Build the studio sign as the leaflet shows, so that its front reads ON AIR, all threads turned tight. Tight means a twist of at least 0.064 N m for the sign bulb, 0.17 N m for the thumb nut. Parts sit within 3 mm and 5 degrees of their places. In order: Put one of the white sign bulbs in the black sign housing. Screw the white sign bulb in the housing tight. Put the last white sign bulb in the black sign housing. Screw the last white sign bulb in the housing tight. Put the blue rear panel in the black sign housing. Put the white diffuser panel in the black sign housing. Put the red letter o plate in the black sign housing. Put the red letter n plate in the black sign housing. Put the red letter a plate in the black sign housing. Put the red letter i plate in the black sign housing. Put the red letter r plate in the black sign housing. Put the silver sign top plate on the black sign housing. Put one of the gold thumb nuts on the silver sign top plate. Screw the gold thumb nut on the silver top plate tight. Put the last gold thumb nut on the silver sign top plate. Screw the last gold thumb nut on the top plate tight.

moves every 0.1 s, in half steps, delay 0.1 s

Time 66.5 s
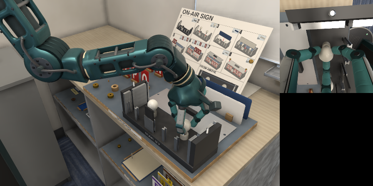C535 R525613374500600501400500491029t500476652i520511651m481511651e442558377

Ri486491493m514490492
Rt500509496i489493495m511492494
Rt500503499i496498499m504497499
R501498503500492500500t500499500i501500500m499500500
R501500503500470500500t500499500m499501500
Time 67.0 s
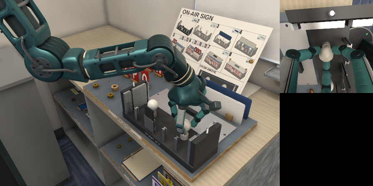C535 R525613374500600501401501489031t500476652i521512652m480512652e442558377

R500502500497446501500t500498500i501500500m498501500
R501502498497418501500t500498500i501500499m498501500
R501502498499398502500t500498500m498501500
R501502498499390502500t500499500
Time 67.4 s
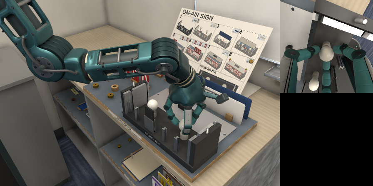C535 R525613374499600500422499438036t500473652i523513652m478513652e447556374

R502502501500388500500
R502502501500388500500i501501500m498501500
R502500501500388500500t500499500
R500498500500388500500
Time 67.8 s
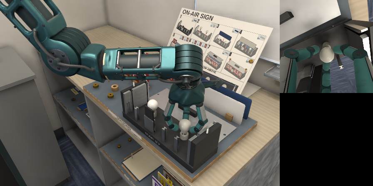C535 R525614374500600499494499400038t500473652i524514652m476514652e460549371

R500498500500386500500i501501501
R500498500499388502500m499501501
R502498501499388502500
R502500501500388500500t500499500
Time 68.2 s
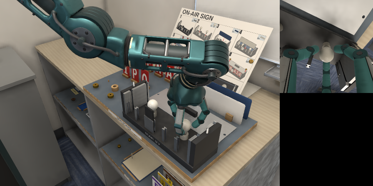C535 R526614374501600499570498429041t500472652i525514653m475514653e474537371

R499500502502388501500
R499498502499388502500
R499498502500388500500
R499500502500388500500
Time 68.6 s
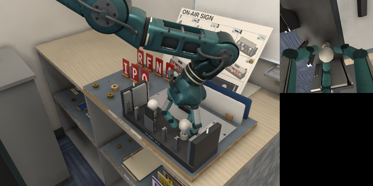C535 R526613374501600501600499505041t500471652i525514653m475515653e482530377

R497500501500388500500
R500498500498388499500
R500500500498388499500
R499500502498388499500
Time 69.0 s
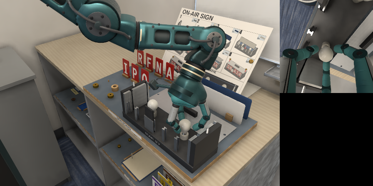C535 R526613374501600501563498578041t500471652i525514653m475515653e472540383

R497500501500388500500
R498500499500388500500
R498500499498392499500
R498500499498410499500
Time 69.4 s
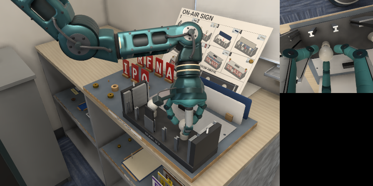C535 R526613375500600501485499599041t500471652i525514653m475515653e458551384

R498500499498434499500
R498500499500464500500
R500500500500488500500
R500500500
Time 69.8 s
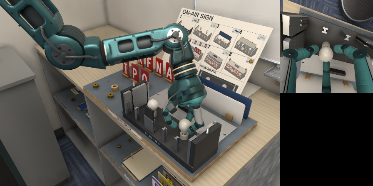C535 R525613374500600501455499589041t500471652i525514653m475515653e452554383

hold
Rt500502501i497498500m503498500
R500500500500502500500t500504501i495497500m505497500
R500500500500504500500t500504500
R500500500500506500500t500506500i496498500m504498500
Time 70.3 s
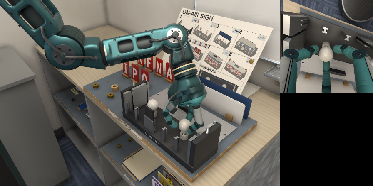C535 R525613374500600500456499590035t500473653i522513653m478513653e452554383

R500500500500510500500t500504499i495497498m505497498
R500500500500528500500t500509496i489493494m512493494
R499502502502552501500t500512494i484491491m517490491
R501500503502580501500t500510495i487493493m514492493
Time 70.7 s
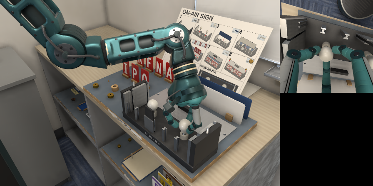C535 R525613374500600501471499596030t500476652i520511652m480512652e456552384

R502500501500600500500t500511496i487492494m514492493
R500498500500610500500t500513495i485491493m516491492
R500498500500612500500i484491492
R500498500499612502500m517490491
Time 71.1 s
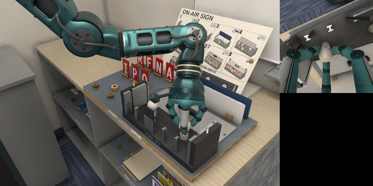C535 R525614374501600501543498590029t500476652i519511652m480511652e469542384

R500498500501612503500
R500498500502612501500
R500498500500612500500
R497498501500610500500
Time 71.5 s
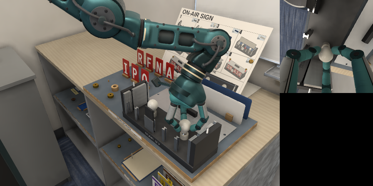C535 R526614374501600501592499538029t500476652i519511652m480511652e479533380

R497498501500612500500
R499498502502612501500
R499498502502612501500
R497498501501610498500
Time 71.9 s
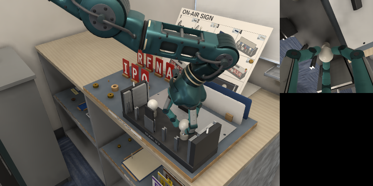C535 R526614374500600499585499448029t500476652i519511652m480511652e477534372

R497498501501610498500i485492493m516491492
R499500502500612500500
R499500502500612500500
R499498502501612498500
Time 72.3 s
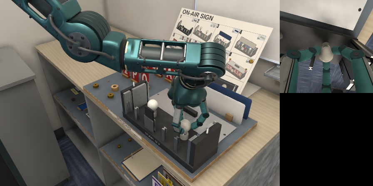C535 R526614374500600498519499402029t500477652i519511652m480511652e463547370

R499498502501612498500
R499500502500612500500
R499500502500612500500
R498498504498612499500
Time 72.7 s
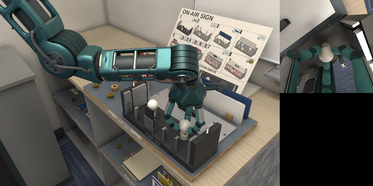C535 R525614374498600500440499420029t500477652i519511652m480511652e449555373

R498498504498608499500
R501498503499590497500
R501498503499566497500t500512495m515492493
R501498503498538499500
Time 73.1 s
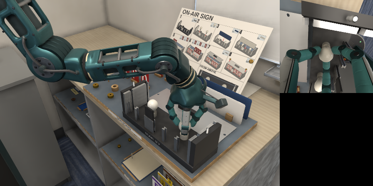C535 R525614374499600501402499480029t500477652i519511652m480511652e443558377

hold
hold
hold
R501498503498498499500t500506498i493496497m508496497
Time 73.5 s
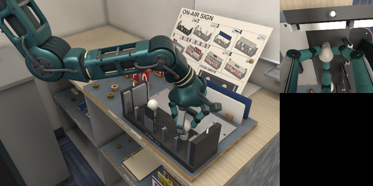C535 R525614374499600501400499491029t500477652i519511652m480511652e442558377

R501498503498492499500t500501500i499500500m501500500
R501498503498470499500t500499500i501500500m499500500
R500498500497444501500t500498500i501500500m498501500
R500500500499418502500t500498499i501500499
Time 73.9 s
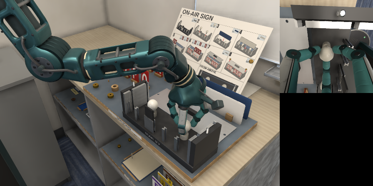C535 R525614375499600500405499470033t500474653i522513653m479512652e443557376

R500500500500398500500t500498499i501501499m497502499
R503500499500388500500t500498500i501501499m498501500
R503500499500386500500m498501500
R503500499502386501500
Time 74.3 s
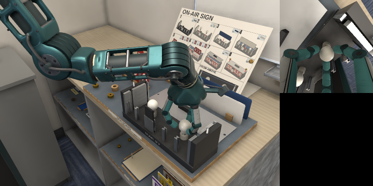C535 R525614375499600498455498411038t500472652i523514652m477513652e453553372

R500500500502386501500i501501500m498501500
R500498500500386500500
R502498501500386500500t500499500i501501501
R502498501500386500500
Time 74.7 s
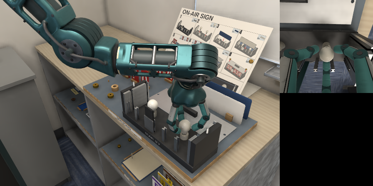C535 R525614374501600499538499407040t500472652i524514652m475514652e468543370

R500498500500386500500
R499500502500386500500
R501498503499386502500
R501498503499386502500
